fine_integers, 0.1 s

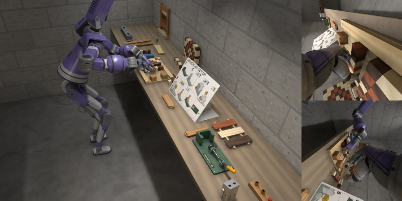R 389 -373 1025, 79 0 -62, 0 100 0, 44, tips 15 17 125, 24 76 125, 6 76 125, -10 40 66. L 538 -101 873, 81 10 -58, 2 98 19, 43, tips 14 -18 125, 24 -76 125, 7 -76 126, -10 -41 61. Base. Camera -136 -1948 1966, 27 76 -59, 94 -33 0
38915,-37255,102494,-60,22335,8,4381,1522,1746,12454,2365,7619,12535,635,7634,12509,-1007,4027,6598,53793,-10071,87253,1297,21971,2016,4268,1428,-1823,12457,2364,-7616,12513,671,-7566,12559,-1004,-4091,6102,0,0,0

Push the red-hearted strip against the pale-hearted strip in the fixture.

38933,-37255,102518,-62,22339,12,4403,1533,1749,12455,2363,7545,12535,633,7609,12549,-1010,4023,6533,53954,-9224,87869,1710,21973,2940,4378,1528,-1768,12461,2361,-7688,12509,668,-7648,12553,-1006,-4035,6445,13,-17,0
